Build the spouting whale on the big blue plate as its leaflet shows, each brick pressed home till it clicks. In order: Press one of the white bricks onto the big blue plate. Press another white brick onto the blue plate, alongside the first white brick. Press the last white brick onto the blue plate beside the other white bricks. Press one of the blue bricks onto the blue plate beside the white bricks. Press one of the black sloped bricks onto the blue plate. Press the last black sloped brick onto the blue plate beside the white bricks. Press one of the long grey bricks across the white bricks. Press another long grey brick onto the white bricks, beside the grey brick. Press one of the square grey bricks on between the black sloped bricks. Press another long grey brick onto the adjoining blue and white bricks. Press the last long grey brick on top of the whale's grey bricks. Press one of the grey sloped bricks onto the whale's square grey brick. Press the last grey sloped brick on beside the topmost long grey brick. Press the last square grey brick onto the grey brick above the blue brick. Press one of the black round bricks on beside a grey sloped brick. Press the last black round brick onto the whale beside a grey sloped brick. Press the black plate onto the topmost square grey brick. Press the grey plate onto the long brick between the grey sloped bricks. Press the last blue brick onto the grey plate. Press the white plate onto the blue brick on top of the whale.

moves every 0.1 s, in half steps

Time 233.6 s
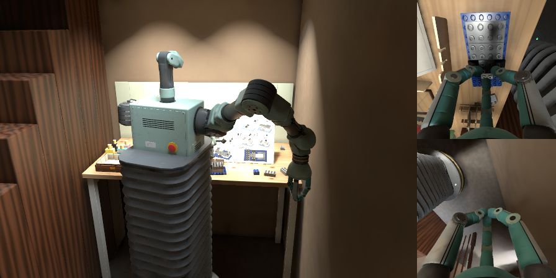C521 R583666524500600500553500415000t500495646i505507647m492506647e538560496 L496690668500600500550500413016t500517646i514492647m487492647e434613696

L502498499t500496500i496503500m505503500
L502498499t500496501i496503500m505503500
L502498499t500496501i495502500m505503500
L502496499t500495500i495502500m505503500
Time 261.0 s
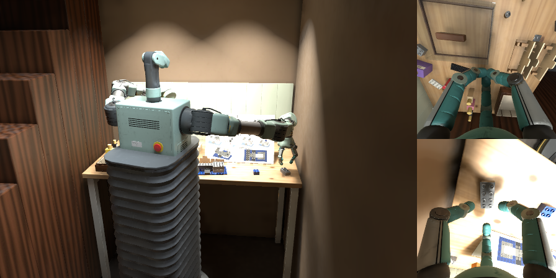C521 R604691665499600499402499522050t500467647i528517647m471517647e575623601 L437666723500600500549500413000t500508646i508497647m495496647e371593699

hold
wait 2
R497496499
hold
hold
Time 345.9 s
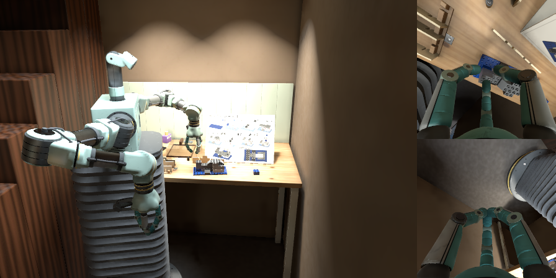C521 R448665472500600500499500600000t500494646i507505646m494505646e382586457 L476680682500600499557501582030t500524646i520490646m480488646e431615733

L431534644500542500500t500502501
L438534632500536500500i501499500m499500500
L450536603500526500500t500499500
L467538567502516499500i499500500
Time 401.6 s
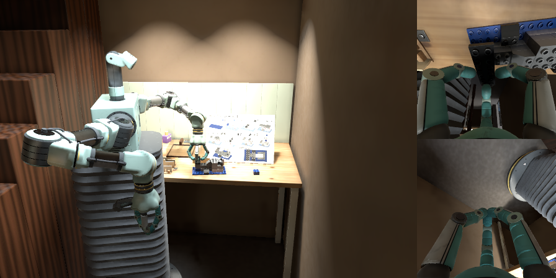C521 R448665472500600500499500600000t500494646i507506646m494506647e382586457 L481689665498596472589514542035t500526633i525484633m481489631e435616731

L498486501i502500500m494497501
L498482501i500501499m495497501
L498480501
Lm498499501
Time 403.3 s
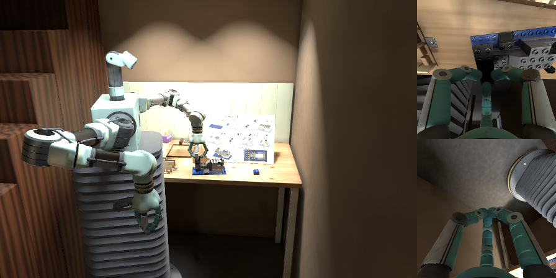C521 R448665472500600500499500600000t500494646i507506646m494506647e382586457 L481687667499599488590506544017t500517633i515492633m486492633e440613729

L498500505515500499500t500496500i496503500m504502500e523486488
L498500505515500499500t500495500i495502500m504502500
L498500505515500499500t500495500i495502500m504502500
L498502505513500500500t500495500i495502500m504503500
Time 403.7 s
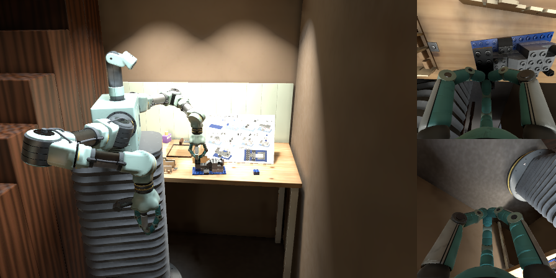C521 R448665472500600500499500600000t500494646i507506646m494506647e382586457 L481687668500600497590501544006t500511633i509494633m490494633e443611727

L497508504509500500500t500495500i495503500m504503500
L497514504t500495500i495503500m504503500
L496518502t500499499i499501499m501500499
L496522502t500497498i496503497m504502497
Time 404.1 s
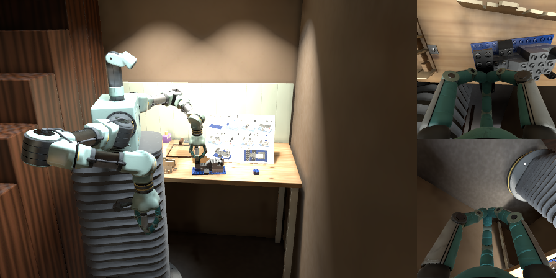C521 R448665472501600500499500600000t500494646i507506646m494506647e382586457 L481689668500600500590500544000t500508633i506496633m493496633e445611726

L496526502t500490493i488507490m512507490
L496528502t500484488i481511482m520511482
L496528502t500482486i478513477m522512478
L496528502t500483487i478513479m522512479
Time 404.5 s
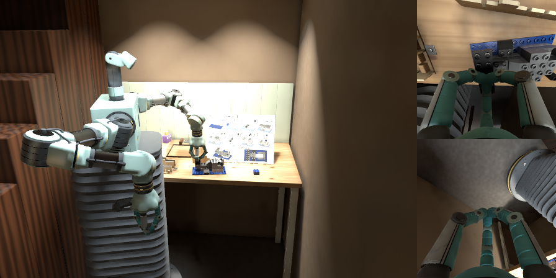C521 R448665472501600500499500600000t500494646i507506646m494506647e382586457 L482690668501600500590499544000t500506631i505496631m494497630e445612726

L495528503501500502500
L495526503
L495516503
L495502503
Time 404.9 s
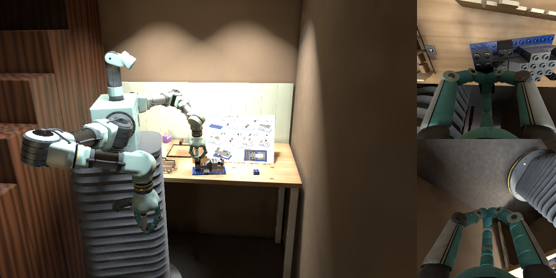C521 R448665472501600500499500600000t500494646i507506646m494506647e382586457 L482690668501600501590499544000t500506631i505496631m494497630e445612725

L495484503
L495468503
L496466502i478513478
L496474500
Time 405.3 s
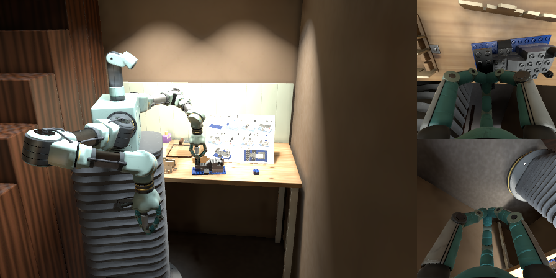C521 R449665472500600500499500600000t500494646i507506646m494506647e382586457 L482687669500600501590500544000t500506632i505497632m494497632e445610726

hold
hold
hold
hold
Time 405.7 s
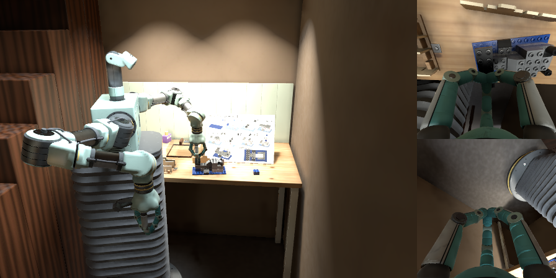C521 R448665472500600500499500600000t500494646i507506646m494506647e382586457 L481686668500600501590500544000t500506632i505497632m494497632e445610726

Lt500485487i480512479m521511480
Lt500489491i484509485m516508486 B501500500
Lt500493494i489506491m511505491 B508498500
Lt500497497i494503495m506502495 B520496500
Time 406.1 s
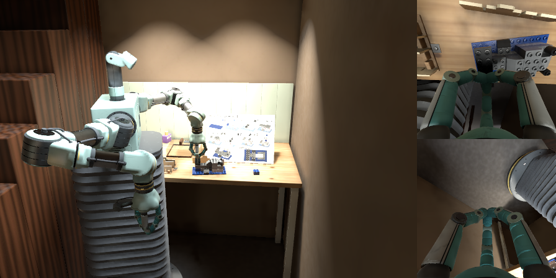C521 R449665472501600500499500600000t500494646i507506646m494506647e383586457 L482685668501600500590499544000t500506632i505497632m494497632e446610726

Lt500501499i499500499m502499499 B534493500
L509502500m501499499 B544491500
B549489500
Lm502500499 B547490501
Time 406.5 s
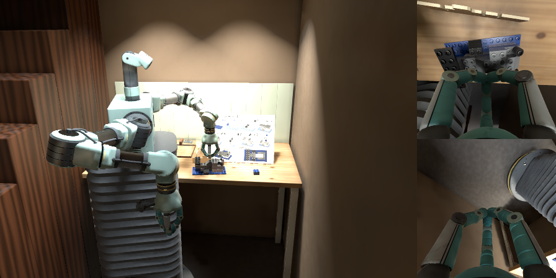C521 R469665471500600500499500600000t500494646i507506646m494506647e400586456 L502686667500600500590500544000t500508632i506496632m493496632e462610725

B540492501
B527494500
B512497500
Lt500498499
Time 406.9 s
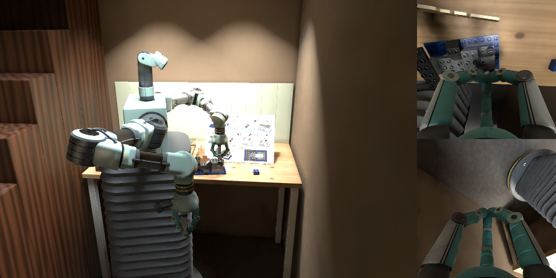C521 R479666470500600500499500600000t500494646i507506646m494506647e411586456 L512686667500600500590500545000t500508632i506496632m493496632e474610724

hold
hold
hold
hold
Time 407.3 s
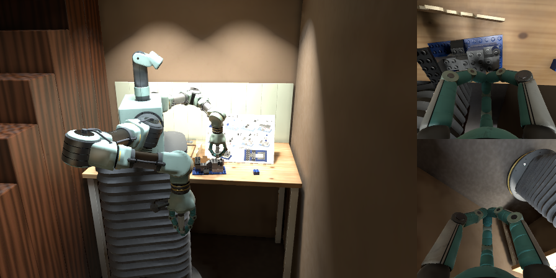C521 R478665470501600500499500600000t500494646i507506646m494506647e412586455 L510685667500600500590500545000t500508632i506495632m493496632e474610724

Lt500498499
hold
hold
Lt500498499
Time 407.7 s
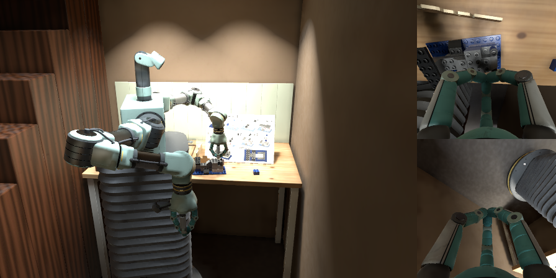C521 R478665470500600500499500600000t500494646i507506646m494506647e412586455 L511685667500600500589500545000t500508632i506495632m493496632e474610724

Lt500497499m503501499
hold
Li497501498
L498494501
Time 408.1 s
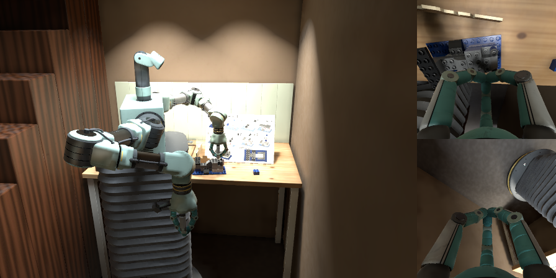C521 R478665470500600500499500600000t500494646i507506646m494506647e412586455 L511686667500600500589500545000t500507632i506495633m493495632e474610724

L491470509500498500500
L482442521500494500500
L456432554499478498500
L431440588498460496500
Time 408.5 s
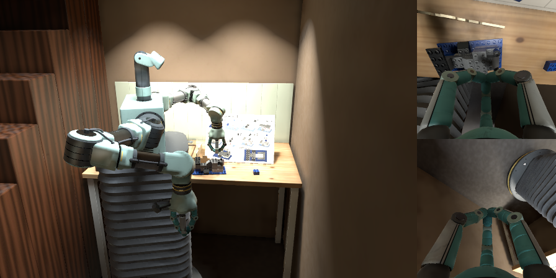C521 R478665470500600500499500600000t500494646i507506646m494506647e412586455 L509679669500600500588500548000t500507632i506495633m493495632e470606727

L406462619496442497500
L394480634496428497500
L390492640496418497500
L391498642498410496500
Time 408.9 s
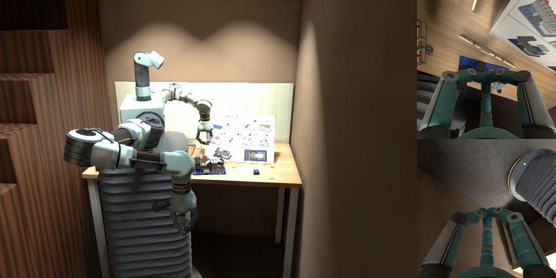C521 R478665470501600500499500600000t500494646i507506646m494506647e412586455 L491674693503600499560500580000t500507632i506495633m493495632e441605738

L398498643499402494500
L405498646499396494500
L415498652499392494500e333500478
L425498659501390493500e362504473
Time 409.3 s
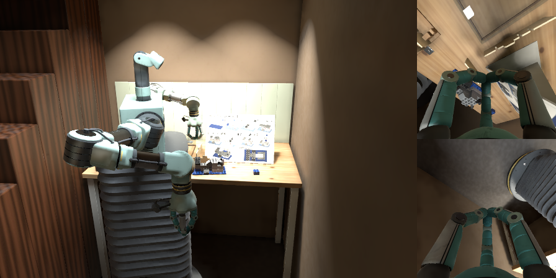C521 R478665470501600500499500600000t500494646i507506646m494506647e412586455 L478674713506600500514499599000t500507632i506495633m493495632e409605738

L436498664502390495500e394510474
L447498667503390494500e428512479
L460498670504390495500
L467500670506392495500
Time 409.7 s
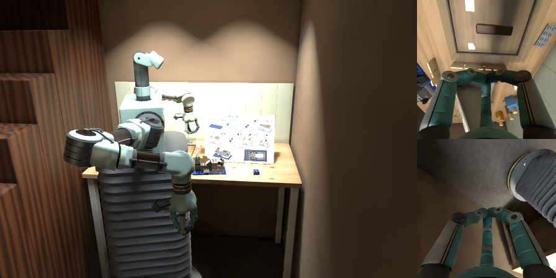C521 R478665470501600500499500600000t500494646i507506646m494506647e412586455 L468674744508600506446499584000t500507632i506495633m493495632e395607734

L477504672507396496500
L483510671507402496500
L487528667506410499500
L490548658506418499500
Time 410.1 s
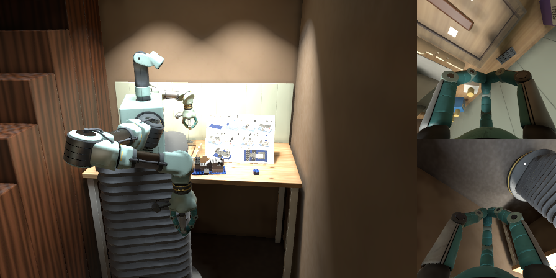C521 R478665470501600500499500600000t500494646i507506646m494506647e412586455 L465677772504599512410498544000t500507632i506495633m493495632e398607736

L491572631506430499500
L494590598506444499500
L496588558504464500500m503501498
L499574528504480500500
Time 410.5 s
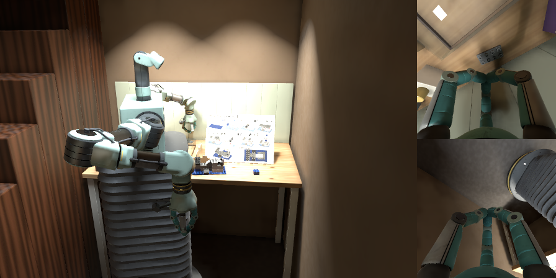C521 R478665471500600500499500600000t500494646i507506646m494506647e412586455 L464691788500599515401498514000t500507632i506495633m493495632e412607738

L498548510
L498526501
L498512501
hold
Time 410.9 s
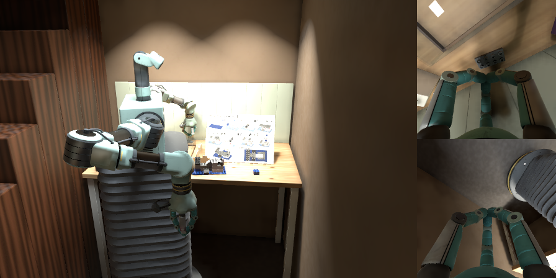C521 R478665470501600500499500600000t500494646i507506646m494506647e412586455 L464696788500599516401498512000t500507632i506495633m494495632e415608739

hold
hold
hold
L500506500
L500516500497500499500
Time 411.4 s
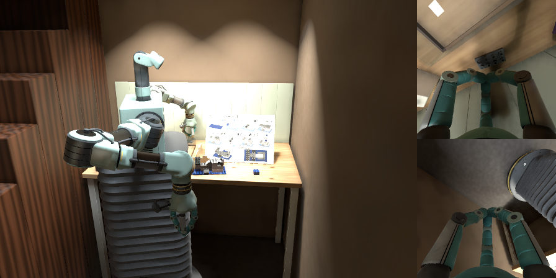C521 R478665470501600500499500600000t500494646i507506646m494506647e412586455 L464697788500599517401498512000t500507632i506495633m494495632e415608739

L500528500
L499534498
L499534498
L499532498
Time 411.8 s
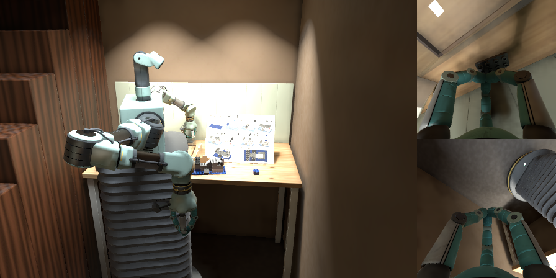C521 R478665470500600500499500600000t500494646i507506646m494506647e412586455 L464702788500599516401498512000t500507632i506495633m494495632e418609739

L499526498i498502498m502501499
L499518498498500501500
L497510499
hold
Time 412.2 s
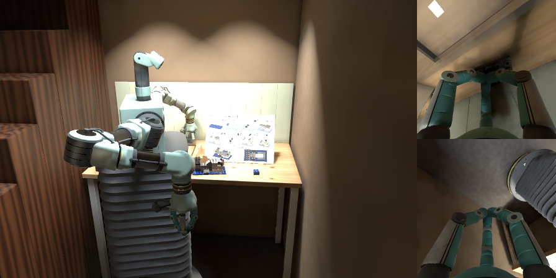C521 R478665470500600500499500600000t500494646i507506646m494506647e412586455 L464705788500599515401498512000t500507632i507495632m494495632e420609739

hold
hold
Rm504497497 L497502499
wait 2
Rm504497498 L497504499
Lm501501499
hold
L500502500
L504502498
L510504497
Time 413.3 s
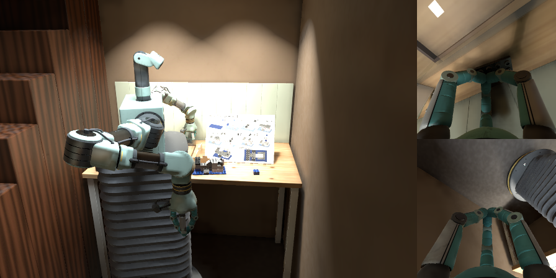C521 R478665470500600500499500600000t500494646i507506646m494506647e412586455 L464705788500599516401498512000t500507632i506495632m494495632e421609739

L517504493i498501499
L525504492
L530504489
L534502487
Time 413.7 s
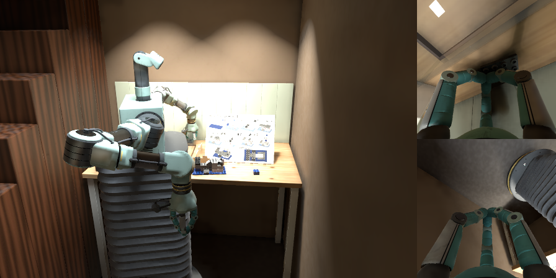C521 R478665470501600500499500600000t500494646i507506646m494506647e412586455 L467706788500599515401498512000t500507632i506495632m493495632e423610739

L536502486t500492495i490506492m510505492
L536502488t500489493i487507489m513507490
Rt500504499 L536500488t500494496i493504494m507504495
L536500488t500499499i499501499m501501499
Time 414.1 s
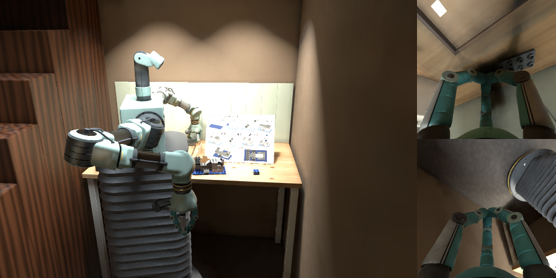C521 R478665471500600500499500600000t500494646i507506646m494506647e412586455 L474706786500599515401498512000t500505632i506495631m494495631e428611739

L536500486t500500499
Rt500504498 L536502486i499501499m501500499
L534504487t500499499
L532506488
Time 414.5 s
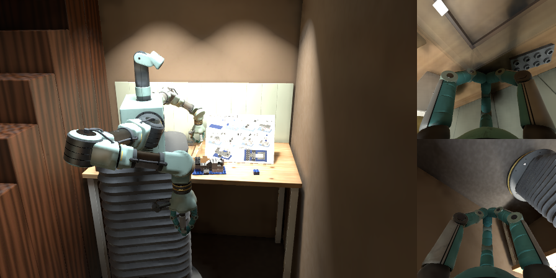C521 R478665470501600500499500600000t500494647i507506646m494506647e412586455 L480707784500599515401498512000t500507632i507495632m493495631e432611739

L527506491
L522504491t500498499i498501499
L517504493
L512506494t500495497i494503496m506503497
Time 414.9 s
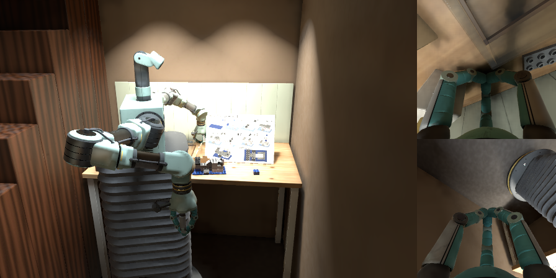C521 R478665470501600500499500600000t500495647i507506646m494506647e412586455 L484708782500599515401498512000t500507632i506495631m493495631e436612738

Lt500489492i486508488m514508489
Lt500484486i479512479m521512480
Lt500484487i479512479m521513480
Li479512479
hold
L497494499i479512480
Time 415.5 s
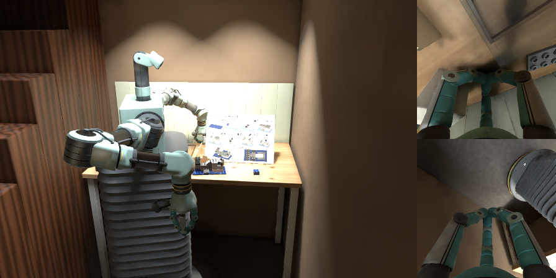C521 R478665470501600500499500600000t500495647i507506646m494506647e412586455 L485708782500599515401498512000t500506631i505497631m494496631e437613738

Rt500503498 L490474489t500494494i488507489m512508489
L481450476500504500500t500512501i507496500m493497500
L479434464500532500500t500524503i522487503m478487503
L481432456497566499500t500521504i523485504m477486504
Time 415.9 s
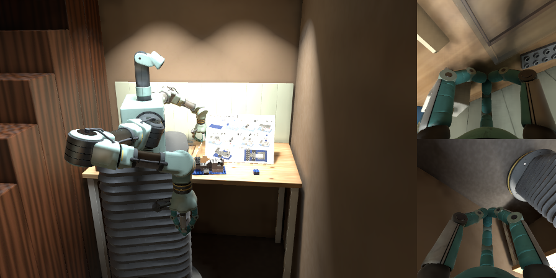C521 R478665471500600499499501600000t500494646i507506646m494506647e412586455 L483704780500599515401498514004t500512631i508496630m492496630e430609739

L487442457496598500500t500516502i517490503
L488454464496616502500
L485464472496626502500i502499500
L480472479497630504500
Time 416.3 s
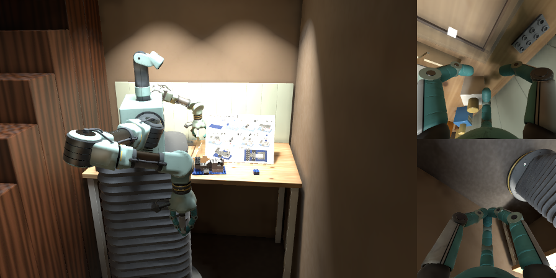C521 R478665470501600500499500600000t500494646i507506646m494506647e412586455 L481695773507599511427498568050t500533634i529483634m471483634e419607739

L476474483497630504500
L472476485497630504500
L471478488498630505500
L471478488500630504500
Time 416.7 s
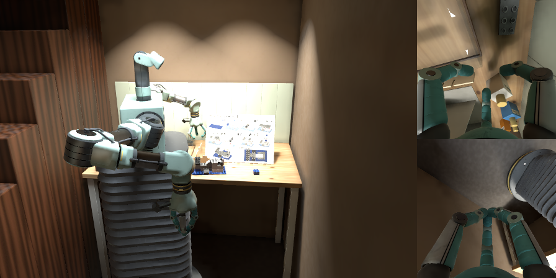C521 R478665470500600500499500600000t500494646i507506646m494506647e412586455 L477691770510599502491499600051t500533634i528483634m471483634e413607739

L472480490500630504500
L473480491502630504500
L473482491502632504500
L473482491502632504500e489502497
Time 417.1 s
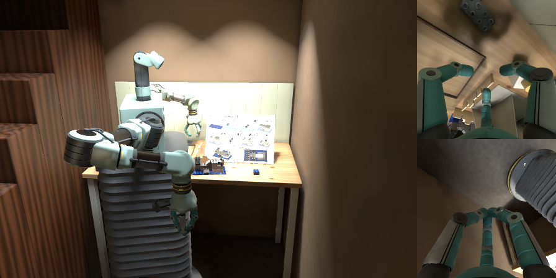C521 R478665470500600500499500600000t500494646i507506646m494506647e412586455 L473688769507600496559499580051t500533634i528483634m471483634e411606738

L470482491504632503500e487502498
L472480490504630503500e485502497
L472480490505630502500e482500496
L479480490505630502500e487500496
